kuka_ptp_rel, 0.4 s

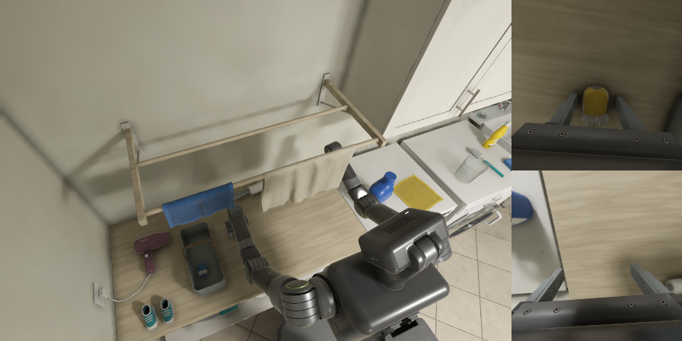R joints 48 11 68 13 -115 8, 641 -235 198, 0 0 -100, 0 100 0, 110. L joints 34 11 57 11 -91 6, 597 274 17, -1 0 -100, -6 100 0, 64. Torso joints 915. Camera -26 418 1360, 57 -23 -79, -37 -93 0

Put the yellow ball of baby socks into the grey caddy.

L: PTP_REL {A1 0.12, A2 -0.02, A3 -0.13, A4 -0.02, A5 -0.04, A6 -0.11}
L: GRIP(23.9)
